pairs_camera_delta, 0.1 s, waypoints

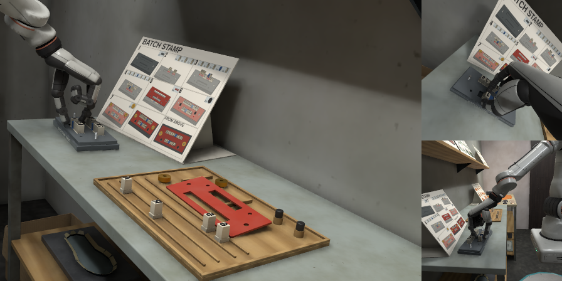R -364 -60 1295, -12 96 26, 85 -4 52, 8, tips 31 43 177, 31 87 178, 7 58 91, -14 53 83, -30 53 77. Base. Camera 388, 12 -95 -27

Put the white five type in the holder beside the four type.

position x=+4 y=-17 z=-7 grip=+1 thumb thumb_x=+0 thumb_y=+0 thumb_z=+0 index index_x=-1 index_y=+2 index_z=+0 middle middle_x=+0 middle_y=+0 middle_z=+0 ring ring_x=+0 ring_y=+0 ring_z=+0 little little_x=+1 little_y=+0 little_z=+1 | base forward=+0 left=+1 turn_left=+0.0
